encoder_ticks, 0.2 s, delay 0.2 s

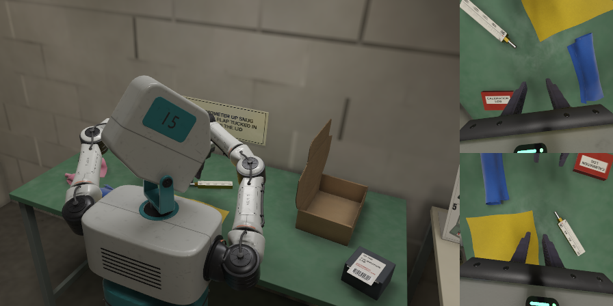R joints 109 -11 -93 45 -69 87 -16, 527 127 112, 6 20 -98, 96 -29 0, 32. L joints 110 34 -99 52 -78 101 -88, 589 318 110, 0 -1 -100, -96 28 0, 51. Torso joints 215. Camera -617 -439 901, 83 31 -47, 37 -93 5
3284,1921,994,2559,1259,3040,1867,32,3294,2430,919,2643,1166,3197,1050,51,215

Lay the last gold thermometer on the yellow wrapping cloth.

3286,2052,1002,2742,1257,3026,1870,29,3275,2403,941,2655,1199,3167,1217,55,215
